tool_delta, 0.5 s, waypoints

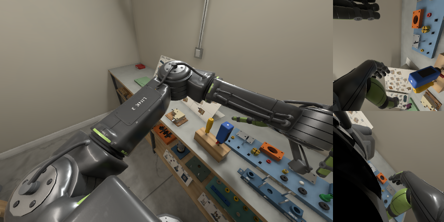R 405 284 158, -1 100 0, 58 0 81, 96, tips 15 -12 123, 21 106 124, 4 106 125, -13 107 122, -28 104 102. L 294 289 316, -37 58 73, -90 -5 -42, 68, tips 15 -5 124, 21 -89 126, 4 -88 125, -13 -89 122, -27 -90 109. Base. Head 36 40. Camera 598, 0 64 77, 100 1 0

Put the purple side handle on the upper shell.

R504501500500500500500t500500500 L498501504500500500499t500500500i500499500m500500500r500500500l500500500 B527586467 E501500
